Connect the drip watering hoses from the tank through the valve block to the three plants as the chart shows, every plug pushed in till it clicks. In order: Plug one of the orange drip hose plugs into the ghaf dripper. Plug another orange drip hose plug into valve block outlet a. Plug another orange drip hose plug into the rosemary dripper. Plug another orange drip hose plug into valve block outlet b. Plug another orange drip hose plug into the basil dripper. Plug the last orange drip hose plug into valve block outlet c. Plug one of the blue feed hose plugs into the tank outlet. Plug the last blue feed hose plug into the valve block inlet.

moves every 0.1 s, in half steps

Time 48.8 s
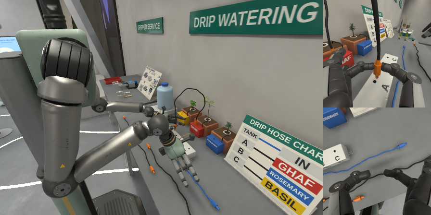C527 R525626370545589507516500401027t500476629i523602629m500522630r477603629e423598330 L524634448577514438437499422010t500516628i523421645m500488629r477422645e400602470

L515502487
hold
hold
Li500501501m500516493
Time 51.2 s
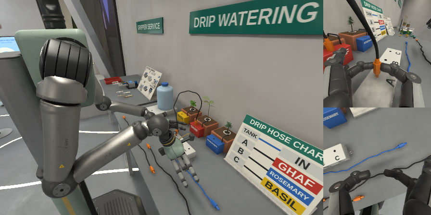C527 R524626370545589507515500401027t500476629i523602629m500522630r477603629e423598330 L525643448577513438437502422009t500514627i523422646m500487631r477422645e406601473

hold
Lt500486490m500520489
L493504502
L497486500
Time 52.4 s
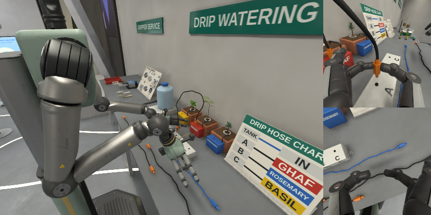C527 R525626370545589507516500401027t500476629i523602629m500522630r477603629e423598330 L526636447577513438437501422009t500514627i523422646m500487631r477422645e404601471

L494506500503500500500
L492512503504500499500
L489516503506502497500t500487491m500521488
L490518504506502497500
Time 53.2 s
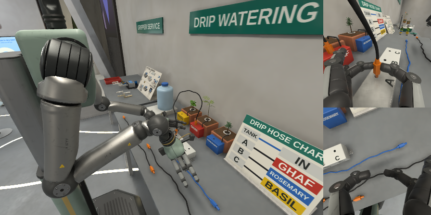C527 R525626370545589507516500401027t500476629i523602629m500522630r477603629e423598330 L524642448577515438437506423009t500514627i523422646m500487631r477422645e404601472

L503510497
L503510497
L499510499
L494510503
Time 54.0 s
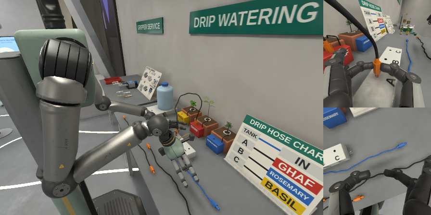C527 R524626370545589507515500401027t500476629i523602629m500522630r477603629e423598330 L525644447577515438437507423009t500514627i523422646m500487631r477422645e405601473

L492516503
hold
L493512502
L494494500
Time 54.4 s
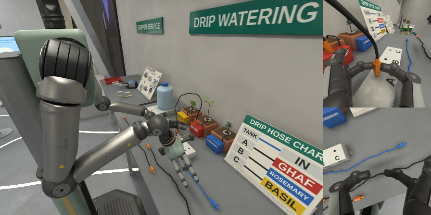C527 R524626370545589507515500401027t500476629i523602629m500522630r477603629e423599330 L525643448577515438437507423009t500514627i523422646m500487631r477422645e405601473

L500474497
L506462494
L504462493
L501476496
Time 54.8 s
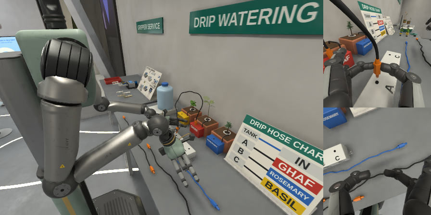C527 R525625370545589507516500401027t500476629i523602629m500522630r477603629e423599330 L526637447577516438437507423009t500515628i523422646m500488630r477422645e403602471

hold
hold
hold
hold
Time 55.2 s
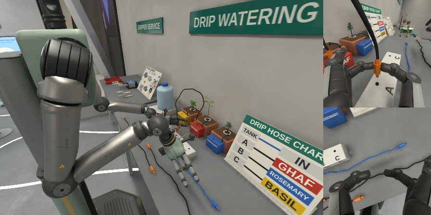C527 R525626370545589507516500401027t500476629i523602629m500522630r477603629e423598330 L526637447577516438437507423009t500515628i523422646m500488630r477422645e403602471

L492510503
L489520506501500499500
L490522507
L494518503501498499500
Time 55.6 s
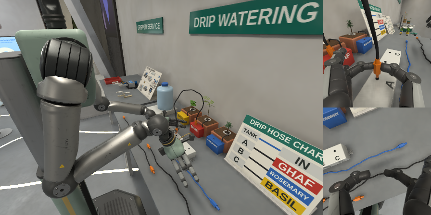C527 R525625370545589507516500401027t500476629i523602629m500522630r477603629e423598330 L524641448577516438437508423009t500515628i523422646m500488630r477422645e403601472

L497516500
L500512497
L503510497
L501510496
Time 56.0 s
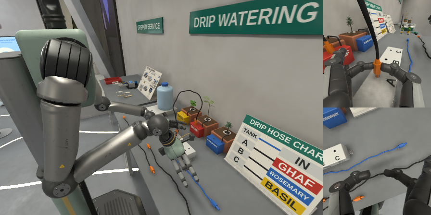C527 R525626370545589507516500401027t500476629i523602629m500522630r477603629e423598330 L525644447578515439437508422009t500515628i523422646m500488630r477422645e404601472

L499508499
L494506503t500487492m500521487
L490506504
L490508504
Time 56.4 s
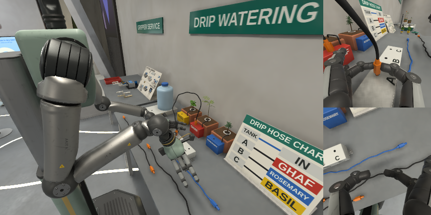C527 R525625370545589507516500401027t500476629i523602629m500522630r477603629e423598330 L524645448578515439437508422009t500515628i523422646m500488630r477422645e404601473

hold
L496504501
L496502501
hold
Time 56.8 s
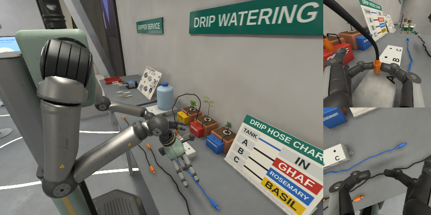C527 R525626370545589507515500401027t500476629i523602629m500522630r477603629e423598330 L524645448578515439437508422009t500515628i523422646m500488630r477422645e404601473

hold
L496502501504500507500
L496504501510500513500
L496504501512500514500
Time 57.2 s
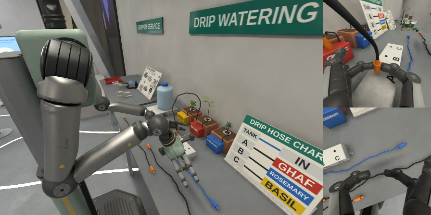C527 R525626370545589507516500401027t500476629i523602629m500522630r477603629e423598330 L524646448577522440437508423009t500515628i523422646m500488630r477422645e403601472

L496506501512500514500
L494510503507500510500
L494516503
L494520503
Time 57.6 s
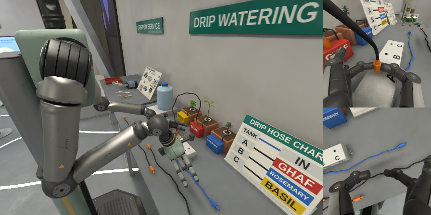C527 R524625370545589507516500401027t500476629i523602629m500522630r477603629e423598330 L524647448575528441436508423009t500515628i523422646m500488630r477422645e403601472

L494524503
hold
L494516503
L494512503
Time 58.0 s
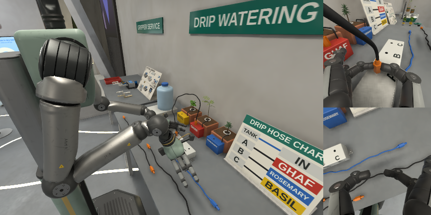C527 R524625370545589507516500401027t500476629i523602629m500522630r477603629e423598330 L524648448575528441436508423009t500515627i523422646m500488630r477422645e403601472

L494508503
hold
L494508503
hold
hold
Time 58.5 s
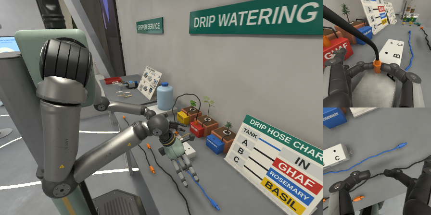C527 R525626370545589507515500401027t500476629i523602629m500522630r477603629e423599330 L524648448575528441436508423009t500515627i523422646m500488630r477422645e403601472

hold
L494506503t500490494m500516492
L493502502t500496498m500506498
L494500500t500501500m500501500
L494500500m500500499
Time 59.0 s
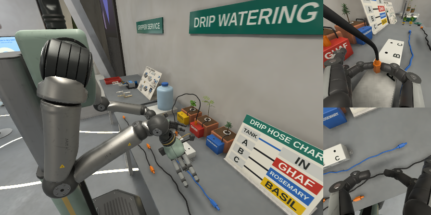C527 R525626370545589507516500401027t500476629i523602629m500522630r477603629e423599330 L524647448575529441436508423011t500515628i523422646m500486631r477422645e402602472

L494496500
L494494500t500501500m500500499
L489492506t500503500m500499499
L482490513t500507500i500492496m500494498r500492496
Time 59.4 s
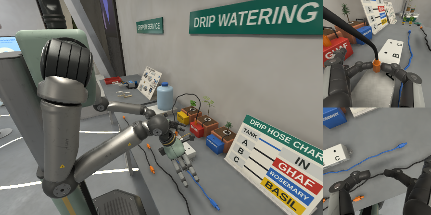C527 R525626370545589507516500401027t500476629i523602629m500522630r477603629e423598330 L523647449575529441436508423015t500517628i523422646m500484631r477422645e401602472

L472484520t500507501i500486492m500493499r500486492
L466480523t500505501i500483489m500495500r500483489
L469478523i500484489r500487491
L473480522i500489491r500489492
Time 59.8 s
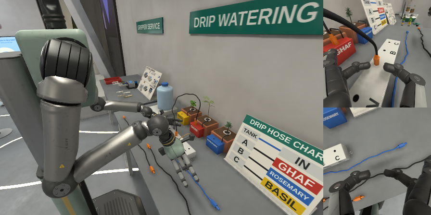C527 R524625370545589507516500401027t500476629i523602629m500522630r477603629e423598330 L517643453575529441436508423027t500523628i523405635m500478630r477406636e395602474

L480484514i500493494
L486490509r500495496
L492494506
L496496501
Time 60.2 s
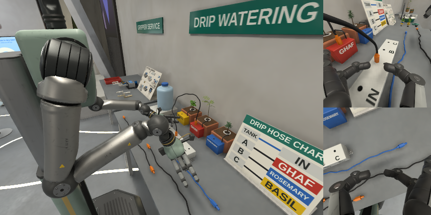C527 R525625370545589507515500401027t500476629i523602629m500522630r477603629e423598330 L514641456575529441436508423027t500524629i523398630m500478630r477399630e392602475

Lr500499499
hold
R500500497500498500500 L496498501
R505504480494488503500 L478496509501498501500
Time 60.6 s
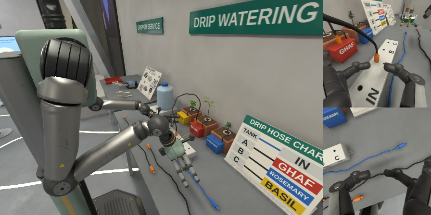C527 R525626369545589508517500402027t500476629i523602629m500522630r477603629e422599331 L513640456575529441437508423027t500524629i523398629m500478630r477398629e392602475

R512510462487474504500 L454492519501494504500
R518518445482460505500 L430486532507482513500
R520522430477448506500 L417482545512466522500
R524524420473440507500 L413478558516452529500e389488428
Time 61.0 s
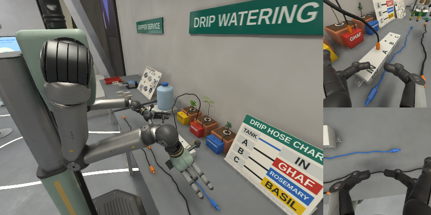C527 R529630357538592508548488413027t500476629i523602629m500522630r477603629e422602357 L498638465580542457450506413027t500524629i523398629m500478630r477398629e374602470

R527526415470436508500 L418476565517444534500e403482417
R531528410470432510500 L420476570519438535500e421476409
R531528413473432510500 L429476570517438534500i500499500
R530526418476434510500 L435478570512438531500
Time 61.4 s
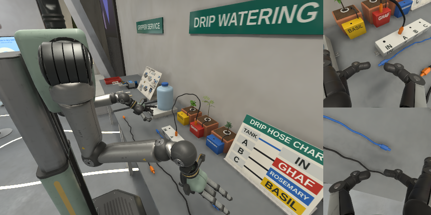C527 R535636338528596506585479452027t500476629i523602629m500522630r477603629e436603362 L482633481576565500491511401027t500524629i523397629m500478630r477398629e357597452

R526524422478438512500 L440482570509438525500e497478388
R522520432482446510500 L447486560503446520500e515482398
R518518442486454509500 L454488547497454517500e522488432
R516516452487460507500 L463488547496458513500
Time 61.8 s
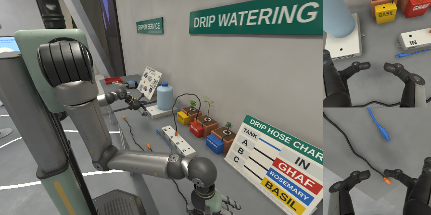C527 R540641324518598503598482491027t500476629i523602629m500522630r477603629e447603357 L471630494560575527526513404027t500523629i523397629m500478630r477398629e358594433

R516514454490462507500 L464492546495460511500
R512514459492468509500 L465494542492466509500
R512514462493470507500 L469494537490472507500
R511514463493472507500 L471494536490474507500
